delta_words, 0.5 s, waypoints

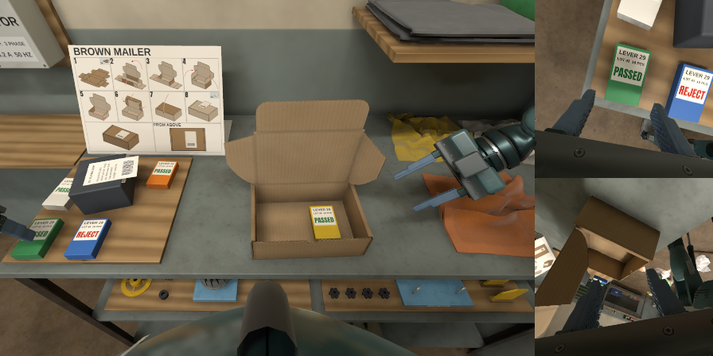R 266 360 318, -75 67 -3, 45 47 -76, 56. L -497 425 261, -1 97 25, 100 0 6, 70. Base. Head 0 46. Camera 514, 0 72 70, 100 0 0

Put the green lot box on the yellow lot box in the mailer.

R right 0 L left 2 down 60 away 36 cw 1 B500500500 E501500
